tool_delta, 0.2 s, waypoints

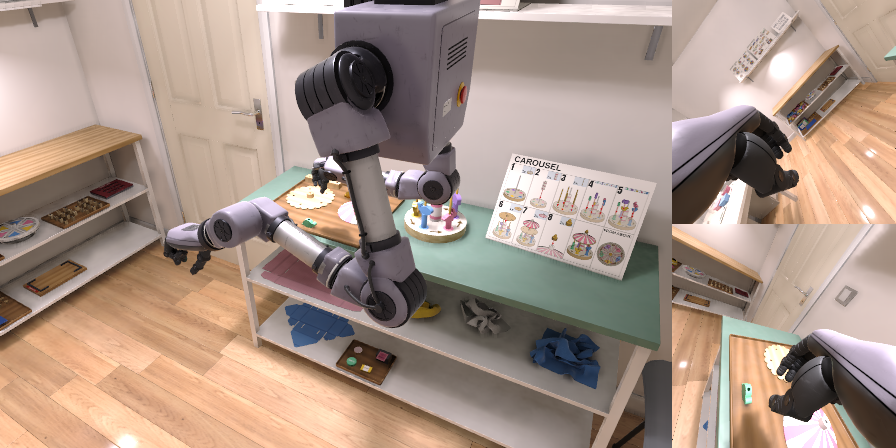R -78 687 1371, -16 98 13, -38 -18 91, 28, tips 15 26 125, 22 68 125, 5 68 126, -11 40 66, -27 37 60. L -346 580 801, -38 92 7, 75 35 -56, 25, tips 15 -27 124, 22 -67 125, 5 -67 125, -11 -40 66, -27 -37 59. Base. Camera 885, -2 52 85, 100 4 0

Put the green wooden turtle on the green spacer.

R497514560501508550501t500500500i500500500m500500500r500500500l500500500 L499500501500500502499t500501500i500500500m500499500r500500500l500500500 B500500500
